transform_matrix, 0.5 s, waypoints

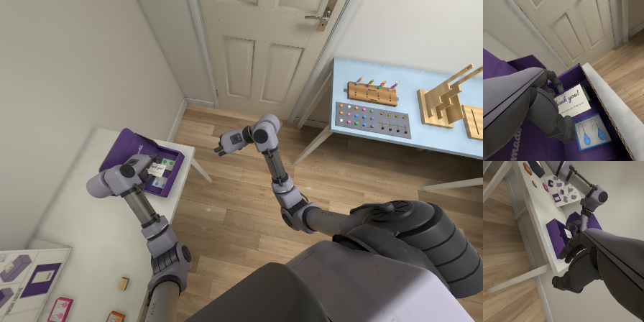R 463 -107 943, 36 20 -91, 7 97 24, 38, tips 16 20 124, 23 73 125, 5 73 125, -11 40 66, -27 38 59. L 568 207 893, 0 0 -100, -77 64 0, 31, tips 16 -15 109, 24 -78 110, 5 -45 64, -12 -43 57, -28 -40 52. Base. Camera 205 -27 1583, 27 -16 -95, -52 -86 0
right matrix: -0.932 0.068 0.357 0.463 0.148 0.968 0.201 -0.107 -0.332 0.240 -0.912 0.943; gripper: 0.038; thumb: 0.016 0.020 0.124; index: 0.023 0.073 0.125; middle: 0.005 0.073 0.125; ring: -0.011 0.040 0.066; little: -0.027 0.038 0.059
left matrix: -0.642 -0.767 0.000 0.568 -0.767 0.642 -0.001 0.207 0.001 0.000 -1.000 0.893; gripper: 0.031; thumb: 0.016 -0.015 0.109; index: 0.024 -0.078 0.110; middle: 0.005 -0.045 0.064; ring: -0.012 -0.043 0.057; little: -0.028 -0.040 0.052
base: 0.000 0.000 0.000

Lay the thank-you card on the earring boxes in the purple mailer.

right thumb: 0.015 0.021 0.124; index: 0.022 0.073 0.125
left matrix: -0.642 -0.767 0.000 0.569 -0.767 0.642 -0.001 0.207 0.001 -0.001 -1.000 0.844; gripper: 0.016; thumb: 0.017 -0.020 0.108; index: 0.024 -0.073 0.110; little: -0.027 -0.040 0.052
